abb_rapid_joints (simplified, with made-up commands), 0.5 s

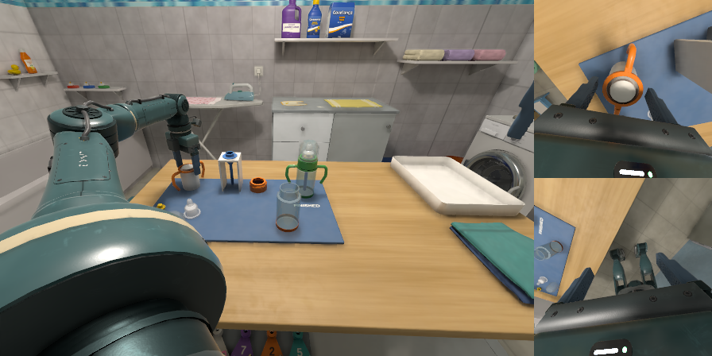R joints 148 2 -121 65 -28 98 -130, 416 -3 368, 0 0 -100, 0 -100 0, 110. L joints -17 101 5 51 105 -87 -23, 311 734 87, 0 1 -100, 25 -97 -1, 83. Torso joints 320. Base. Head 49 31. Camera 89 68 432, 57 64 -51, 75 -66 0
T_ROB_R: MoveAbsJ [148.5,2.1,-120.7,64.7,-28.0,98.4,-129.7], v10, fine, tool0;
T_ROB_R: g_MoveTo 110.0;
T_ROB_L: MoveAbsJ [-17.3,100.5,5.3,50.6,105.2,-87.0,-23.3], v10, fine, tool0;
T_ROB_L: g_MoveTo 83.0;
Set_torso [320.2];
Set_base [0.0,0.0,0.0];
Set_head [48.8,30.9];

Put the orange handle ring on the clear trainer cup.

T_ROB_L: g_MoveTo 60.0;
